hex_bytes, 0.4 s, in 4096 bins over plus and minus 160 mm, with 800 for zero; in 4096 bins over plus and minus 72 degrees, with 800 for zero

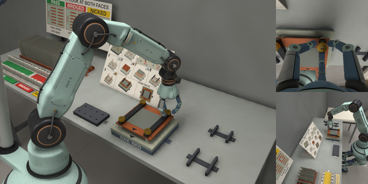R 106 755 953, 0 100 0, 41 0 -91, 35, tips 0 -25 146, 22 13 146, -22 13 147. Base. Camera 853, -2 56 83, 100 4 0

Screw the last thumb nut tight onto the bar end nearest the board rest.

80080480C8057FB31CC11800800800800800800800800800800800800
